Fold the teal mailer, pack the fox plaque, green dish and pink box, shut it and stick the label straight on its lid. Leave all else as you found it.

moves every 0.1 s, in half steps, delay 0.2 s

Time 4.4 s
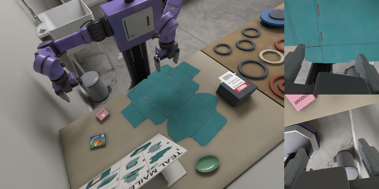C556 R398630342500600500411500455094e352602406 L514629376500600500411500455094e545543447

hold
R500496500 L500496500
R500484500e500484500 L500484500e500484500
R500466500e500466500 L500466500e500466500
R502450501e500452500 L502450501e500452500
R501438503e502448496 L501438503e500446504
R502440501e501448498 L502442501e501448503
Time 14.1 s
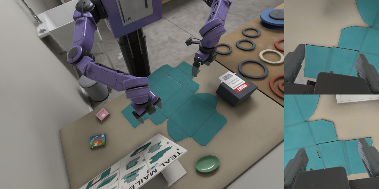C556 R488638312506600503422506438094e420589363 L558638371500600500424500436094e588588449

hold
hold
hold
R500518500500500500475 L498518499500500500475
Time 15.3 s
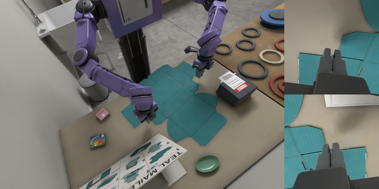C556 R487651310500600500424500435000e423595364 L558651370500600500423500436000e586595449

R502540501 L497540496
R502526501 L498524499
L500512500
hold
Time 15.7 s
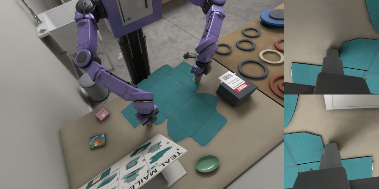C556 R487659310500600500424500435000e424597365 L557659370500600500423500436000e585598449

hold
R502504501 L496504498502498501500
R504502502e501508503 L495502497
R507500504 L490500493
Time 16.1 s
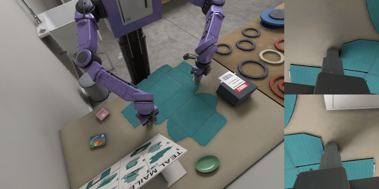C556 R487659310500600500424500435000e424597365 L557659370500600500424500435000e584598449

R511500508500500500500 L488500489
R507500513500504500500 L495500484500506500500e490506490
R499500518500510500500 L507500483500510500500e490506493
R497500523500516500500 L514500478499516502500e490506490
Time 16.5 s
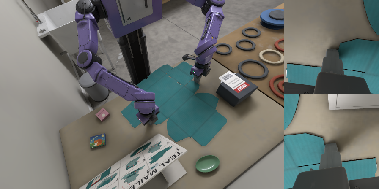C556 R488659311499600500423499436000e424598365 L556659368500600500424501436000e583598447

R495500527501518498500 L518500475499518502500
R496500525501518498500 L516500475499518502500
R497500523503514499500 L514500478497514501500
R500500516503510499500 L509500484497510501500
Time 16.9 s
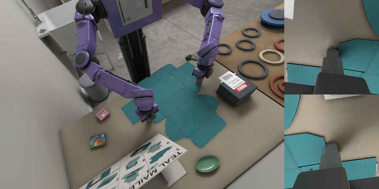C556 R486659315499600499417499444000e419598365 L560659365500600501417501444000e582598445

R502498508 L503498490
R504492505 L499492493
R504484505 L497484496
R506472506 L493472496
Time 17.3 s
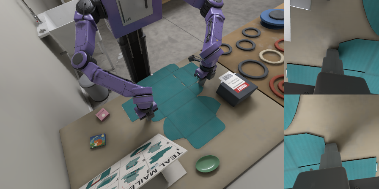C556 R485659316499600499415499448000e418598365 L561659363500600500415501447000e581598444

R508466506 L490466497
R513462509e504490497 L486462492e498490492
R514466508e503492499 L486464492
R500482500e497498501 L500482500
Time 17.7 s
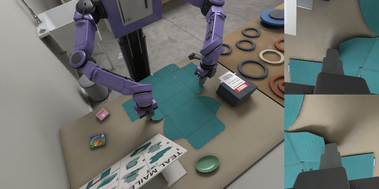C556 R486654317499600499415499448000e417596364 L561654363501600500415501447000e582595444

R485506490 L515506510
R482532488 L520534513
R489548494 L510548507
R505540503 L496540498
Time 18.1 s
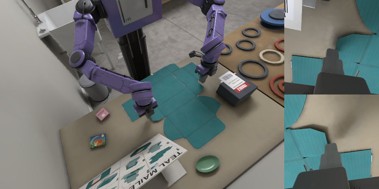C556 R485654316499600500415499448000e417596365 L562654364500600500415500447000e582596445

R511522508 L489520492
R512500507 L489500492
R508488506 L491488495e496502495
R511476508 L487478495e497498494
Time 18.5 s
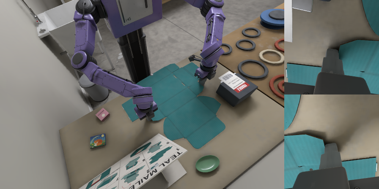C556 R485659316499600500415499448000e418598365 L561659363500600500415500447000e581597444

R515470510 L484470491e496494491
R521466511 L479464489
R525466513 L474466486
R527470517e512498499 L472470485
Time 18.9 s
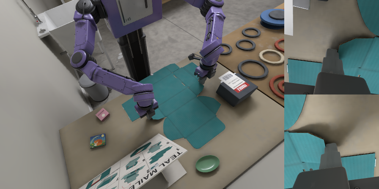C556 R487654317499600500415499448000e418596364 L560654362501600500415501447000e581596443

R529476518e512498499 L469476481
R533482520 L467480480
R534486521 L464484478
R541494524 L459492476
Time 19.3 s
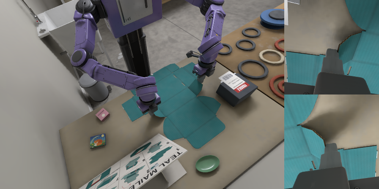C556 R491648320499600499415499448000e420594364 L556648360501600500415500447000e579593440

R544492524 L458492473e469498472
R549494531 L452496472e462500468
R547500530 L452502472e460502469
R543510525 L458510473e462504473
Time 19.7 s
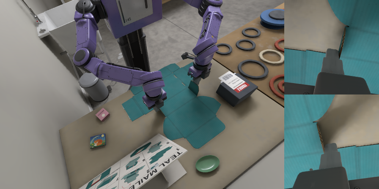C556 R498647324499600500415499448000e425593364 L548647355500600500415500447000e574593435

R536520522 L465518477
R529528518 L471526482
R522532514e518520509 L477532488
R515534510 L484536491
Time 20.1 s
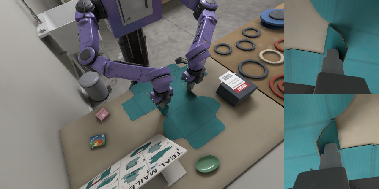C556 R505650329499600500415499448000e430594365 L541650351500600500415500447000e567593431

R510536507 L489536494
R505534503 L495534497
R500524500 L500524500
R488488493 L512488507
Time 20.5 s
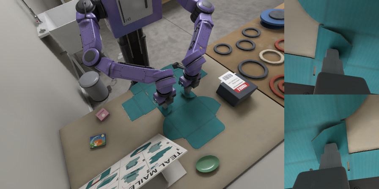C556 R508656330500600500415500448000e432597366 L539656349500600500415500447000e564596429

R476450485e476482489 L525448513e530484516
R468418479e469470486 L533416518e542470518
R464406483e465464486 L533406527e546466520
R440424502e434472487 L524426556e561472539
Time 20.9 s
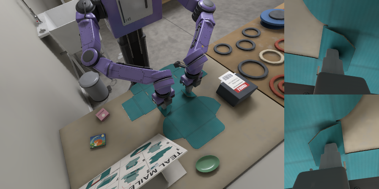C556 R504650328500600500415500448000e429595365 L542650351500600499415500447000e569593431

R416454525e404484494 L516454588e574486560
R401486549e383498503 L502486610e575498572
R400506564e381504514 L488504619e567504574
R403516575e385504520 L479514620e556506573
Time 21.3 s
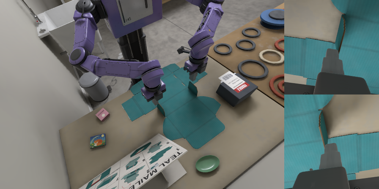C556 R492640331500600499415500448000e414591363 L546640364500600499415500447000e581590441

R405518576e389500529 L476516621e550506572
R405518576e392496535 L476516621e544506571
R405516576e396490542 L476516621e539504571
R405516576e398486547 L476518621e535502571
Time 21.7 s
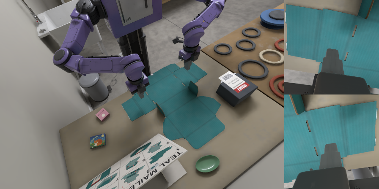C556 R474643343500600499415500448000e394592368 L542643385500600499415500447000e590591454

R409516572e407482550 L477516615e527502564
R437512550 L484510580
hold
L499502511
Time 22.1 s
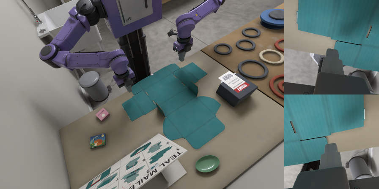C556 R459645356500600499415499448000e377589376 L538645404500600499415500447000e595592466

R500504500
hold
R501506503 L499506502
R502538505 L500540500
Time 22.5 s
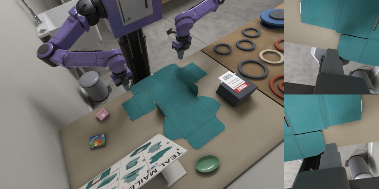C556 R458646356500600500415500448000e377589377 L538646406500600500415500447000e596592467

R504572509501500498500 L499574497502502501500e489538503
R505580507 L498580495e487542502
R506562506 L496562495e488534501
R508534506 L491534495
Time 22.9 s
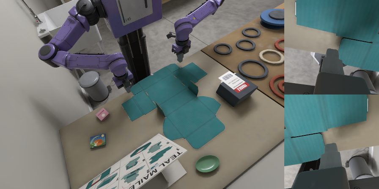C556 R458655357500600501415500448000e377592377 L538655405500600501415500448000e594597467

R511512508 L488514496
L491502495
R505500503 L493500496
R504492500 L495494497
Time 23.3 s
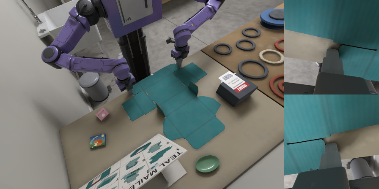C556 R460659359500600500415500448000e379594377 L536659405500600500415500448000e593599466

R504484502 L493484496
R507474504 L493472496
R510466507 L491466495
R513462509 L488462493
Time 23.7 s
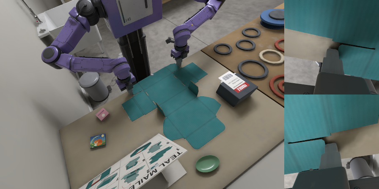C556 R460657358500600500415500448000e379593376 L536657404501600501415501448000e593598465

R513466509 L486464492e497490485
R500484500 L500482500
R484506491e485500510 L516506509
R482532488e486510513 L519532510
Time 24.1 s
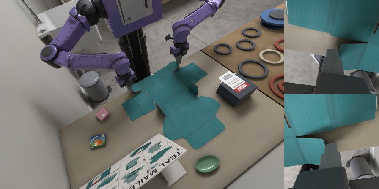C556 R461652359500600500415500448000e379591375 L535652404500600501414501448000e593595463

R489546494e495516509 L510546507
R505540503e506518501 L496540500
R512522507e511512497 L488522493
R512502507e508508498 L489502492
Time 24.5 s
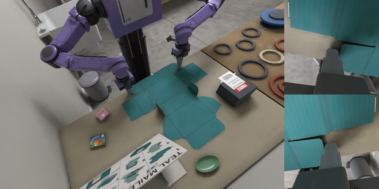C556 R459658358500600500415500448000e378593377 L537658405500600501415500448000e594598466

R508490506 L492490494
R510478510 L489478494
R515470510 L484468491
R520466513 L479464489
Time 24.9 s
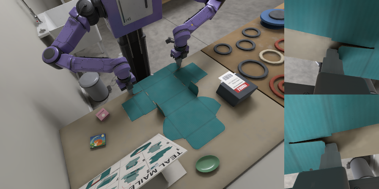C556 R460658359500600500414500448000e379594376 L536658404500600501414501448000e593598465

R525466516 L476466485e493492476
R528470520 L475470484
R530474521 L471474482499500502500
R532482521 L469480481
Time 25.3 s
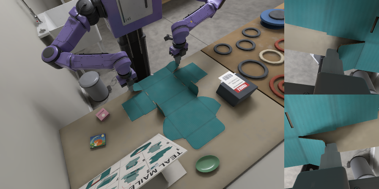C556 R463651360499600499414499448000e381592375 L533651403500600501414501448000e592595461

R533488522 L467486480
R538492523 L461492475
R545490526e539510482 L456490472e474502456
R549494531e546514482 L452494472e468506453
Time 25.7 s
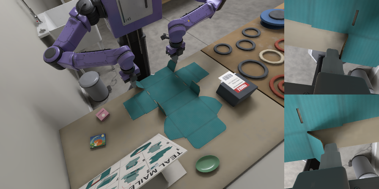C556 R469648364500600500415500448000e385592372 L527648399500600501414500448000e590594455

R549502531e547516484 L452500472e466508454
R543512525e543516487 L457510475e468510462
R537522520e536518492 L464520478e472514471
R527528517e529520497 L472528485e476520481
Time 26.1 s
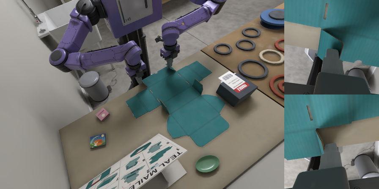C556 R477648369500600500415500448000e393595369 L519648394500600501414500448000e584595446

R522530514 L477532488e480520487
R515536510 L484534491e483522493
R511548508 L490536493e488522498
R507552504 L497534494e492520502
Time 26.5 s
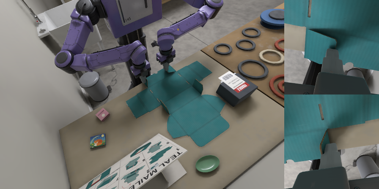C556 R481651372500600500415500448000e398597368 L514653392500600501414500449000e580598443

R503526499 L499522497
R489488494 L512488507
R474452486 L525458513e525474513
R467418478 L533422518e534454516
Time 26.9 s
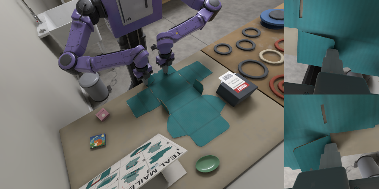C556 R482657372500600500415500448000e398600369 L514656391500600500414500448000e579600444

R467404478502500501500 L533406520e536446517
R477416479510500507500 L525422518495500497500e526450511
R489440474518500512510 L517448511490500493510e518468509
R516470449518500512500 L508472506487500491506
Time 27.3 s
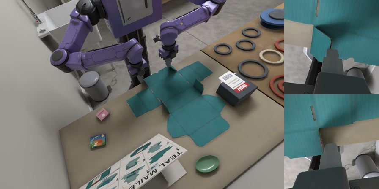C556 R476642368500600502415501448000e393591368 L519642394500600499414500448000e585592447

R541492424513500509506e563498479 L505484503487500491506
R555504409e576508482 L502492505490500493500
R559508407505500503507e581510484 L499498506493500496512
R559510407504500502500e584506488 L495504509495500497500
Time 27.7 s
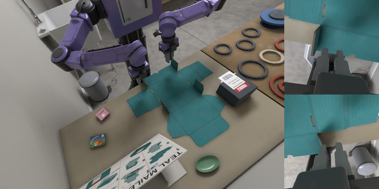C556 R482639357493599511415500448016e403590365 L521638395505599492414500448014e587589448

R558510404504500502508e591504492 L493508510495500497512
R560510405504500502500e599502497 L494510508
R559510402502500501507e608498501 L494510508496500498500
R560510405502500501500e619496512 L495508504
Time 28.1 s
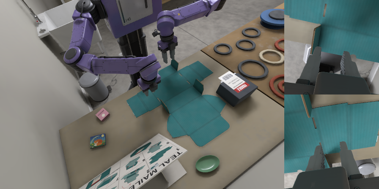C556 R492640340491599515415500448031e419590363 L520639397507599488414500448038e587590448

R555508409501500503500
R539506439
R519504469
hold
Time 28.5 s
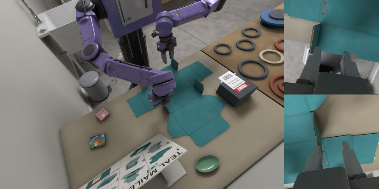C556 R502642325490598518415500448038e441588366 L519640397508599487414500448038e586590448

hold
hold
R491490513490500493479 L528500511498504499500
R480480528480500487462 L556502519498506499497
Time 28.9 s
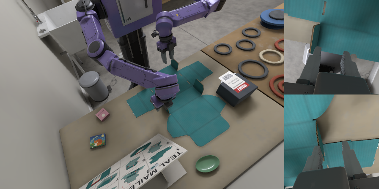C556 R502642323490598516415500448038e442587366 L519640397508599487414500448038e586590448

R466474543475498484500e370518480 L557524517498506499500e531518557
R458474552476498485500e380516490 L536550508e514534542
R450484559485500490500e394512500 L517564498e499542522
R444492563e404506505 L509558491501500498491
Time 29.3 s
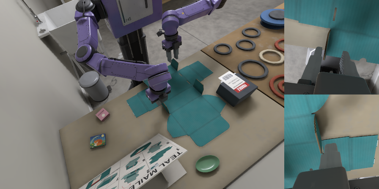C556 R498638330498600503415500447000e423590363 L527644400507599486413500451035e591593456

R439500567498500499500 L506538494
R437500571 L501518498500500500474
R436500572e422496515 L499504502
R434500571e424496518
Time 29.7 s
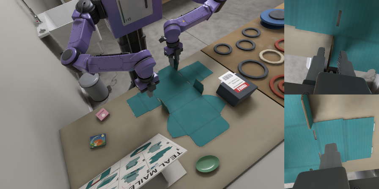C556 R487637341501600499415500447000e406590364 L528652399508599487413500451007e590597458

R435502570e427498522 L496500500
R435504570 L492500498
R438510569 L482500495500496500500
R443520565 L473500495
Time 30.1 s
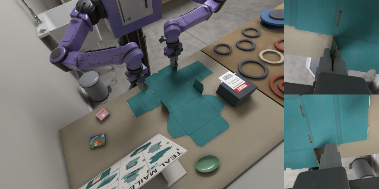C556 R476637353501600499415500447000e393590368 L528652399508599487413500451006e590597457

R459546546e457514525 L469500495500494500500
R481566526 L469500495500494500500
R503556515 L480500496
R519528515
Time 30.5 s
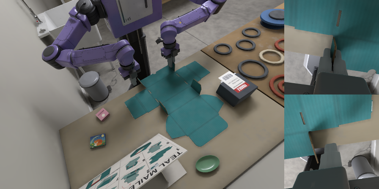C556 R468644362501600499415500447000e385591372 L523652398509599487415500448006e587597453

R533504522
R542496527
R547498530e545514483
R550502529e547516484
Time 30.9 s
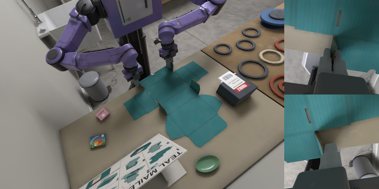C556 R473648366500600499415500447000e389593370 L522652398508599487415500447006e587597452

R544510528e542518489
R538518523e536518492
R529526518
R522532514
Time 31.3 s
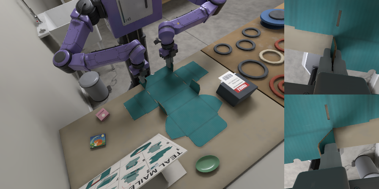C556 R481649371500600500415500447000e397596368 L522652398508599487415500447006e587597452

R515534510
R510536507
R507532504
R502526501
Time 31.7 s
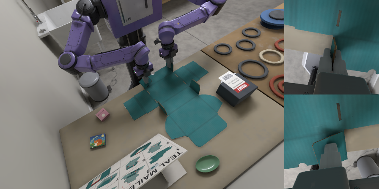C556 R484655373500600500415500447000e400599368 L522652398508599487415500447006e587597452

R489492494e489500503
R475454487e475478500
R467422480e468460496
R467406478502500501500e470448493
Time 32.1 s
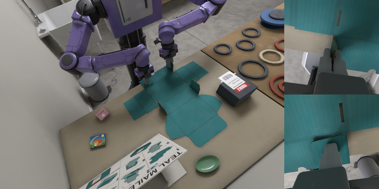C556 R483655372500600500415500447000e399599369 L522652398508599487415500447006e587597452

R476416478511500506500e488450489
R489436474518500512510e513458484
R514464453518500512500e539478482
R539488428513500509511e560496482
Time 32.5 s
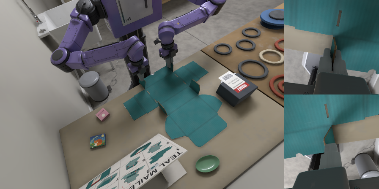C556 R478640368498600505415500447005e396591367 L522652398508599487415500447006e587597452

R554504411509500505500e575506483
R559508407505500503508e578502485
R560508405504500502500e583504490
R560508405502500501507e590504494
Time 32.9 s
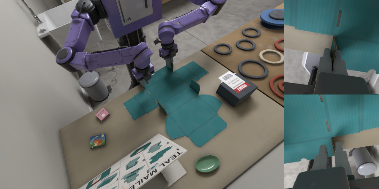C556 R486639354493599512415501447024e408590364 L522652398508599487415500447006e587597452

R560510405502500501500e598504498
R561510403501500503507e606496505
R560510405501500503500e619490512
R558508409502500501500e632482521
